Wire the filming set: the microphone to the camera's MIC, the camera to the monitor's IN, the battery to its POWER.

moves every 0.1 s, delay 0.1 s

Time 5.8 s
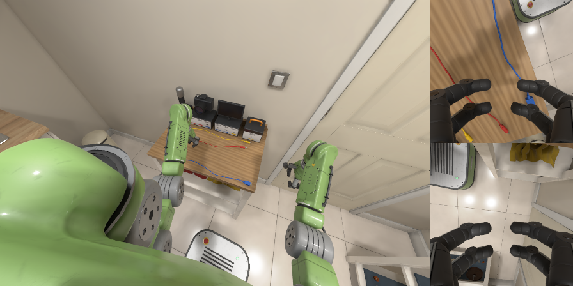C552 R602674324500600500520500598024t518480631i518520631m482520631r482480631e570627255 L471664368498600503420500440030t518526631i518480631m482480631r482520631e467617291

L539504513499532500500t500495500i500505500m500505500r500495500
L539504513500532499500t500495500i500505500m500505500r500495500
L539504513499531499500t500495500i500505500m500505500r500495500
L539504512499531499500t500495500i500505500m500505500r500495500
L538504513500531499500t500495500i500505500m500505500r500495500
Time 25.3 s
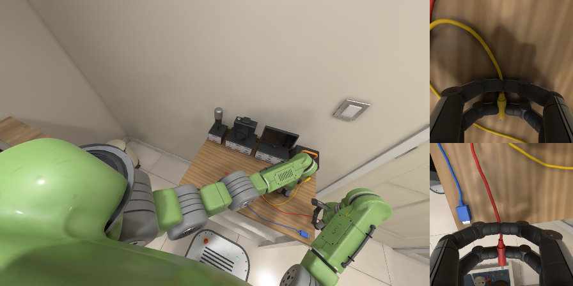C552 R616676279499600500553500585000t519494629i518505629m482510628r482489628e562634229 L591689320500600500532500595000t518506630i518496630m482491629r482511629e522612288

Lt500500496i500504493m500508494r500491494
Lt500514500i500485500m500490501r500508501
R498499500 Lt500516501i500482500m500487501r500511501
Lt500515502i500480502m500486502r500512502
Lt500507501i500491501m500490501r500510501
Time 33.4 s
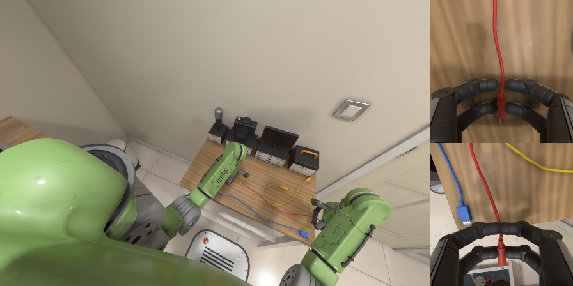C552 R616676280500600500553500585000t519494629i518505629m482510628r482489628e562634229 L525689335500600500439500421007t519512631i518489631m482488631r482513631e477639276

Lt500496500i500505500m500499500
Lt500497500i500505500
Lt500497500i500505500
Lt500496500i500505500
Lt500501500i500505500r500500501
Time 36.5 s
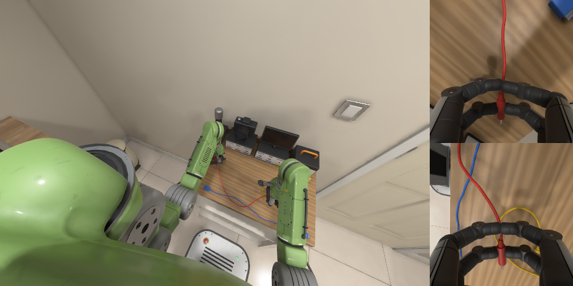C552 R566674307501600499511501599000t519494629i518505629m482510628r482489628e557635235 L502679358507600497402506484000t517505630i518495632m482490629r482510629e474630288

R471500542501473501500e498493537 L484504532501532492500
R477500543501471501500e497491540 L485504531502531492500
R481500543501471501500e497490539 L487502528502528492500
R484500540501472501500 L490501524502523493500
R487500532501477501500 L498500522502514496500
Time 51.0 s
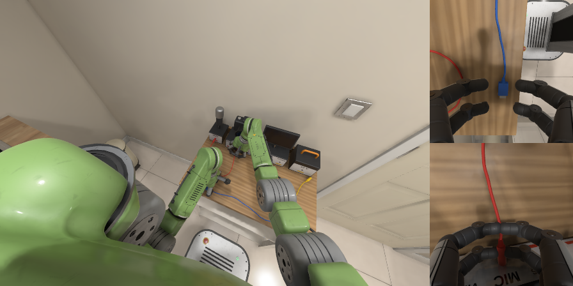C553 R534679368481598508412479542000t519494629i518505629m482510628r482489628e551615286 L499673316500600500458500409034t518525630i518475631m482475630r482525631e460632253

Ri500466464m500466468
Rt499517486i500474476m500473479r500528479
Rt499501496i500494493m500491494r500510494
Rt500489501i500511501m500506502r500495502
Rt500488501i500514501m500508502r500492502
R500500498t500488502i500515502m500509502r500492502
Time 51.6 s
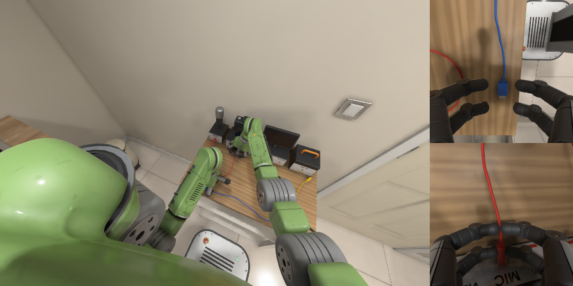C552 R534679368480598508412479543010t519486630i518512629m482514630r482486630e551615286 L499673316500600500458500409034t518525630i518475631m482475630r482525631e460632253

Rt500495501i500508501r500494501
Rt500499500i500502500m500502500r500498500
hold
Rt500501500m500499500r500501500
Ri500499500m500499500
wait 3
R501498498
R500491494
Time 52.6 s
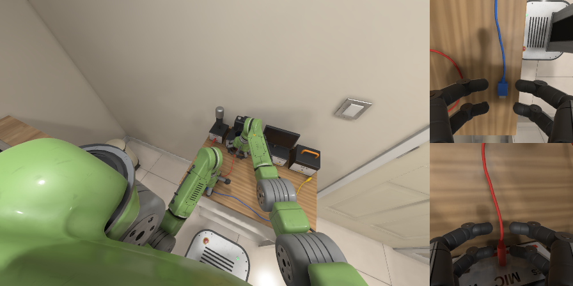C552 R534679368480598508412479543021t519482630i518518630m482518631r482482631e551615286 L499673316500600500458500409034t518525630i518475631m482475630r482525631e460632253

R500484490t500497500i500503500m500503500r500497500
R498482485t500493500i500507500m500507500r500493500
R498484483t500494500
R501488481499502500500
R505491481498505499500
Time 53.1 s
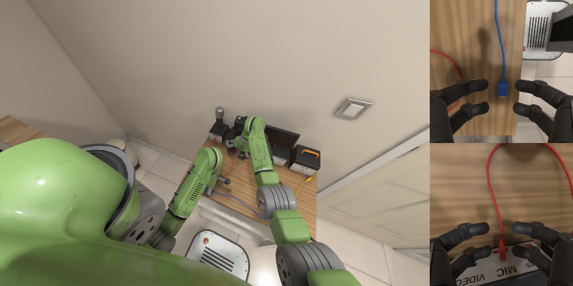C552 R534673363480598508412479543031t519476631i518523630m482523631r482477631e551618281 L499673316500600500458500409034t518525630i518475631m482475630r482525631e460632253

R510495480497507499500
R514498478497509500500
R520500471497513500500
R525501463496517499500
R530502456495521498500
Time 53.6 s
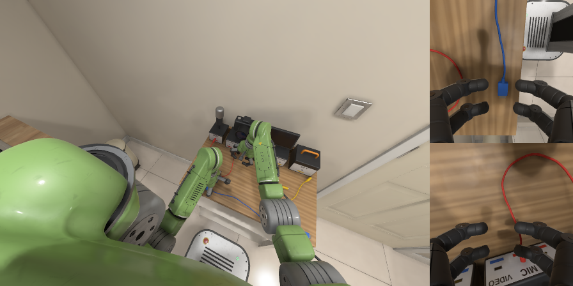C553 R540670351482598508419481556034t519475631i518525631m482525631r482475631e553624271 L499673316500600500458500409034t518525630i518475631m482475630r482525631e460632253

R533502452494523498500
R535503450494524499500
R535504450495523499500
R535505450495523498500
R535504450495524497500
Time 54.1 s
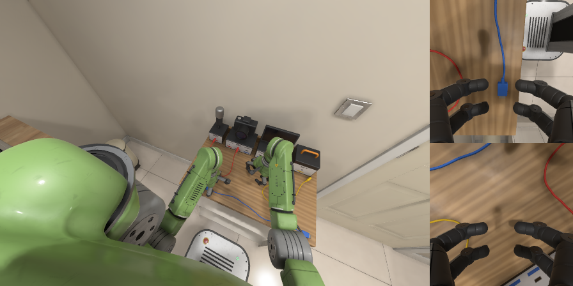C552 R557672327487599506448488585034t519475631i518525631m482525631r482475631e558632250 L499673316500600500458500409034t518525630i518475631m482475630r482525631e460632254

R535504451495524497500e500502463
R534504451495524498500e498501463
R534505450496524498500
R535505450496524497500
R535505450496524497500
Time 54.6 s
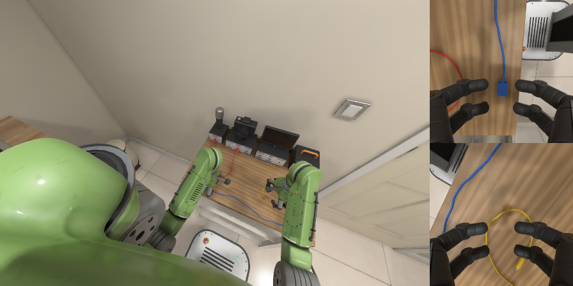C552 R576675302492600504489495599034t519475631i518525631m482525631r482475631e558635230 L499674316500600500458500409034t518525630i518475631m482475630r482525631e460632254

R534505451496524497500
R533504452497523496500
R531504454497522496500
R525503462498518497500
R518503472498513498500
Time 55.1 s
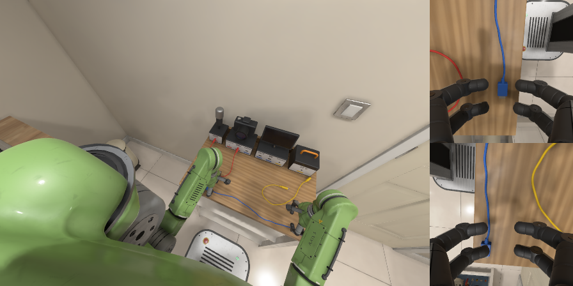C552 R594677277498600502531499595034t519475631i518525631m482525631r482475631e551636217 L499674316500600500458500409034t518525630i518475631m482475630r482525631e460632254

R510502485
R503501495499502499500
hold
hold
hold
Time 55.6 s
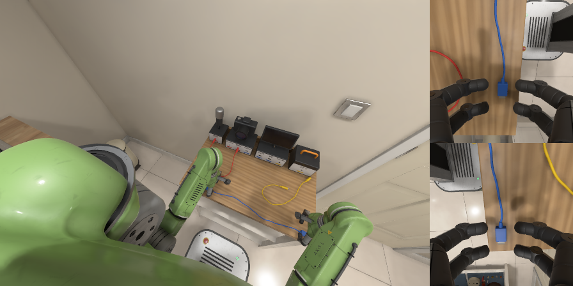C552 R599677270500600500542500591034t519475631i518525631m482525631r482475631e549636215 L499673316500600500458500409034t518525630i518475631m482475630r482525631e460632254

hold
hold
R500500500
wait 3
R496509500 L497512498500500499500
R493518500 L494524497499500498500
R494521499 L494529498
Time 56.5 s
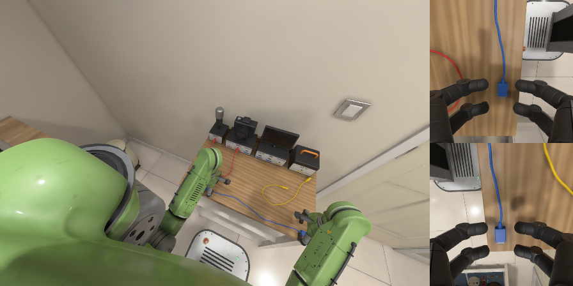C552 R598680270500600500542500591034t519475631i518525631m482525631r482475631e548638214 L498677316500600500458500409034t518525630i518475631m482475630r482525631e459635252

R497519499500501500500 L497525499500500499500
R499515500 L499519499
R500509500 L499513499
R500506499 L499509500
R500505499 L499507500
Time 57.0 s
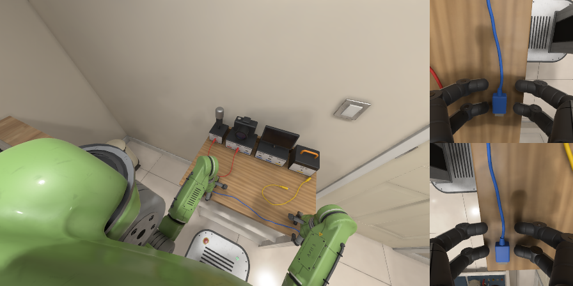C552 R597688270500600500543500590034t519475631i518525631m482525631r482475631e547640213 L497688316502600499458500409034t518525630i518475631m482475630r482525631e458638250

hold
L500502499
hold
Rt500506501i500496501m500495501r500505501 Lt500493500i500505500m500504501r500496501
Rt500506500
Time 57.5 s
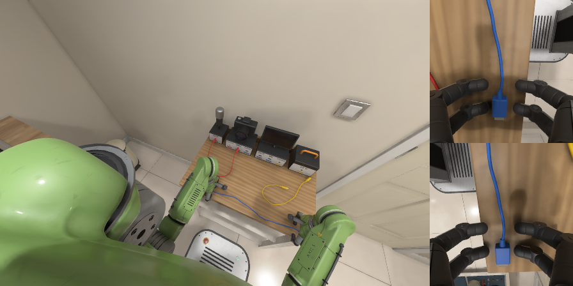C552 R597689270500600500543500590034t519475630i518525630m482525630r482475630e548640213 L497689316502600500458500409034t518525630i518475630m482475630r482525630e458638251

Ri500495500 Lm500504501r500496501
Ri500495500m500495500r500505500 Li500505500m500504500r500496500
Rt500501500i500495500m500495500r500505500 Lt500499500i500505500m500505500r500496500
Rt500501500i500495500m500495500r500505500 Lt500499500i500505500r500496500
Rt500502500i500496500m500495500r500505500 Lt500498500i500505500m500504501r500496501
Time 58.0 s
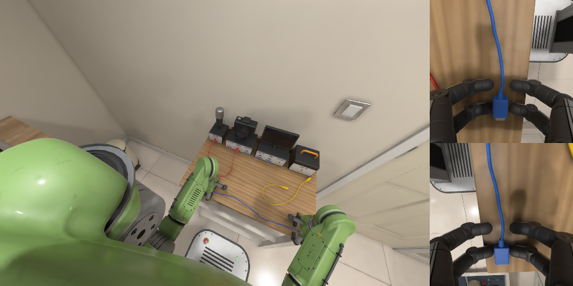C552 R597689270500600500543500590020t519482630i518517630m482517630r482482630e548640213 L497689316502600500458500409018t518518630i518484630m482482630r482518630e458638251

Rt500503500i500496500m500501500r500499500 Lt500497500i500505500m500504501r500496501
Rt500503500i500496500m500501500r500499500 Lm500499501r500501501
Rt500504500i500496500 Lt500497500i500505500
Ri500496501 Lt500497500i500505500
Rt500503501i500496501 Lt500496500i500505500
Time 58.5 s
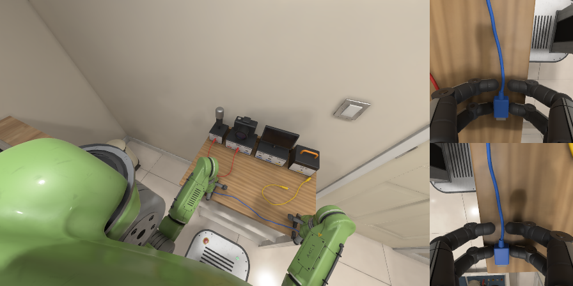C552 R597689270500600500543500590010t519486630i518512630m482518630r482482630e548640213 L497689316502600500458500409007t518514630i518490630m482483630r482518630e458638251

Rt500503501i500496501 Li500505500
Rt500503501i500496501 Lt500497500i500504500
Rt500503501i500495501 Lt500497500i500505500
Rt500503500i500495500 Lt500497500i500505500
Rt500503500i500495500 Lt500496500i500505500
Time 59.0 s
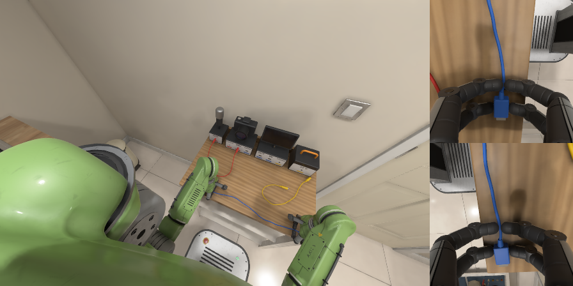C552 R597689270500600500543500590000t519490631i518507631m482518630r482482630e548640213 L497689316502600500458501409000t518510631i518495631m482482630r482518630e458638251

Rt500503500i500495500 Li500505499
Ri500495500 Lt500495496i500509494m500509496r500491496
Rt500504497i500492495m500492497r500508497 Lt500484488i500524480m500525484r500475484
Rt500515488i500477481m500476485r500524485 Lt500476478i500534463m500535470r500465470
Rt500523479i500467465m500466471r500535471 Lt500474477i500535460m500536467r500464468
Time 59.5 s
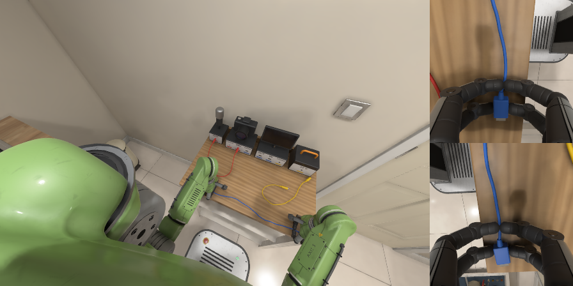C552 R597689270500600500543500590000t519491631i518505631m482516630r482483630e548640213 L497689316502600500458500409000t518509630i518496630m482484629r482516629e458638250

Rt500525477i500465461m500464467r500537466 Li500535461
Rt500524479i500466463m500465468r500537467 Li500534462
Rt499523480i500466465m500465469 Lt501476479i500534463
hold
hold
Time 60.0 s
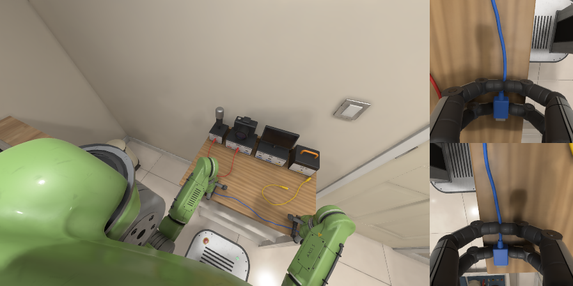C552 R597689270500600500543500590000t520493629i518504629m482515629r482483629e548640213 L497689316502600500458500409000t519508629i518498629m482484629r482516629e458638250

Ri500466464 Lt499476480
Rt499523478i500465462 Li500534465
R500502500t499524478m500464468r500538467
Rt499524477i500464461 Lt499476479i500534463
Lt499476478i500534462
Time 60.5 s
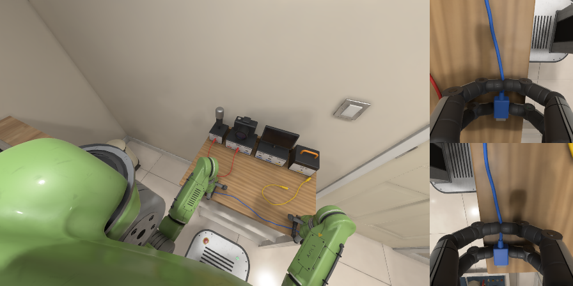C552 R597689270500600500543500590000t518494629i518505630m482515629r482483630e548640213 L497689316502600500458500409000t519507630i518497630m482484629r482516629e458638251

Rt500524478 Lt499476477i500535461m500537467r500463467
Ri500465463
Li500536461
Ri500465462
Rm500464467
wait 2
R500494503500499500500 L499492500
R501486506500498500500 L500484500
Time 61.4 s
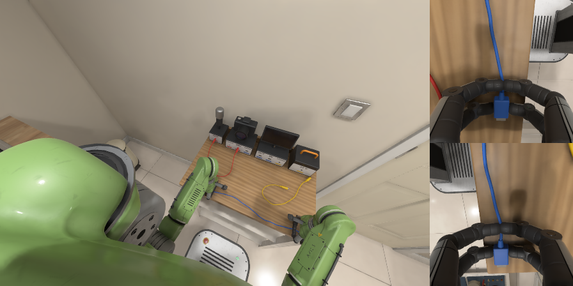C552 R597689270500600500543500590000t518494629i518505630m482515629r482483630e548640213 L497689316502600499458500409000t518507630i518497630m482484630r482516630e458638251

R501481510500496500500r500538466 L504480501500502500500m500537466
R499482513500494500500 L507482502500505500500
R495483521500487500500 L511487503500508500500
R493484531500480500500 L515492505500510500500
R491483540500474500500 L517495506500511500500
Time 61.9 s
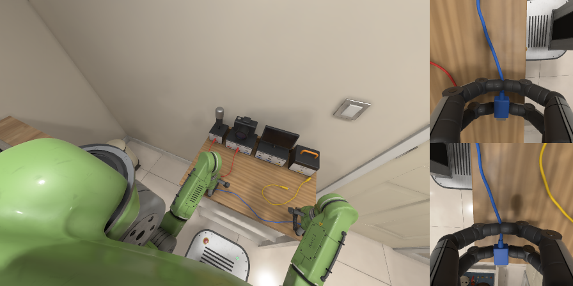C552 R596680278500600500528500596000t518494629i518504630m482515629r482483630e552638217 L501680317501600499451500413000t519507630i518497630m482485630r482516630e460636253

R490483545500471501500 L518495507500512500500i500536460r500462466
R490487545500470501500 L518495506500513500500t500475476
R490492543501470500500 L519494507501514500500
R490495541501470500500 L525492509501518500500
R491497540501470500500 L532490511501523500500
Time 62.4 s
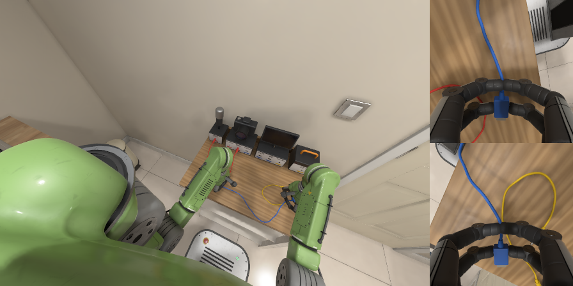C552 R590673303500600499470501595000t518494630i518504630m482515629r482483630e561632236 L512677321500600500428500430000t519507630i518497630m482485630r482516630e466634263

R492498538501471501500 L533493515500528500500
R493499535501473500500 L530497519500530500500
R494499528501478500500 L527499521500531500500
R495499520501484500500 L525501520501532499500
R497498510501491500500 L524501520501532499500
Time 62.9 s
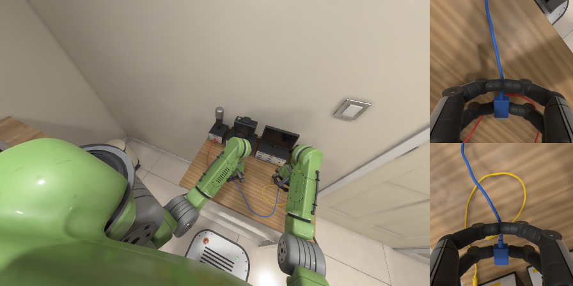C553 R586673319500600499434501575000t518494630i518504630m482515629r482483630e563629247 L527676330499600499404499472000t519507630i518497630m482485630r482516630e476631273

R499499502 L524501521501532499500
R500500499501500500500 L525504524500532499500
L524508528500531499500
L519510531501525499500
R499499499e500496500 L514509531501518499500e509498513
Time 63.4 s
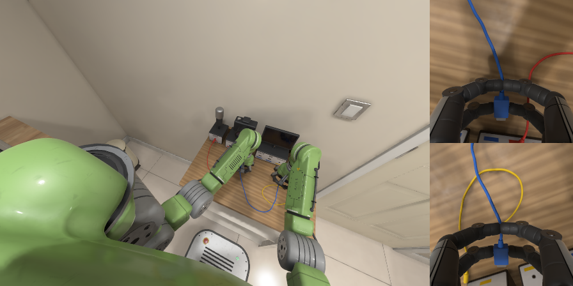C552 R586673321500600500430500572000t518494630i518504630m482515629r482483630e564629250 L540679344500600499404500529000t519507630i518497630m482485630r482516630e487627286

L511505528501510500500
L509501522
L505499512
hold
hold
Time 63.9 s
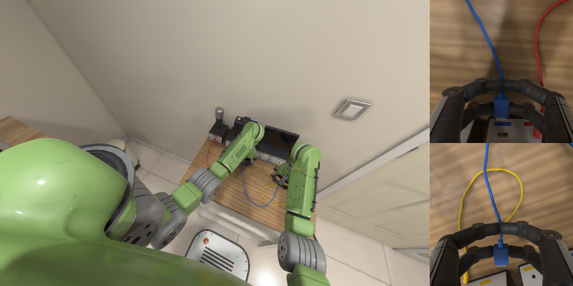C553 R586673321500600500430500572000t518494630i518504630m482515629r482483630e563628249 L545681355499600500409499541000t519507630i518497630m482485630r482516630e495623296

hold
hold
L499500500
L498500500
hold
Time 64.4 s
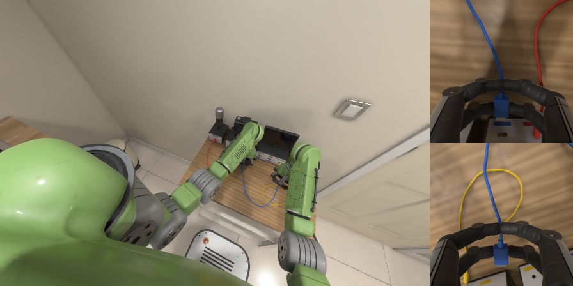C552 R586673321500600500430500572000t518494630i518504630m482515629r482483630e563628249 L544681355500600500409500541000t519507630i518497630m482485630r482516630e495624296

hold
Ri500464461
hold
L499499500
L501499504
L502498508
L503497510
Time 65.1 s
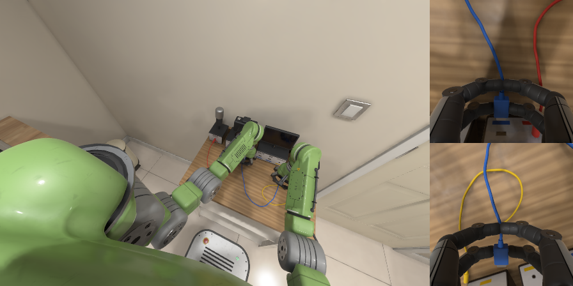C552 R586673321500600500430500572000t518494630i518504630m482515629r482483630e563628249 L545681357500600500409500541000t519507630i518497630m482484630r482516630e495623298

L503498509
L504499508
L503499507
hold
Lm500538465r500462465
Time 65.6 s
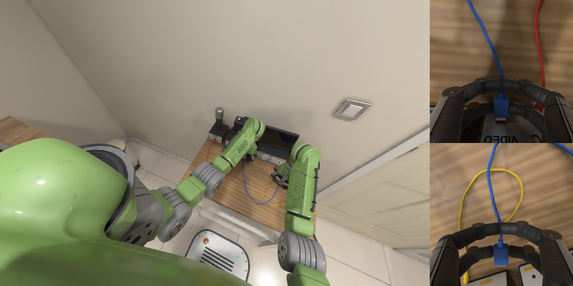C553 R586673321500600500430500572000t518494630i518504630m482515629r482483630e563628249 L546680361500600500409500541000t519507630i518496630m482484630r482516630e497621301

L499500499
hold
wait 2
L500499501
L501499503
L502499504
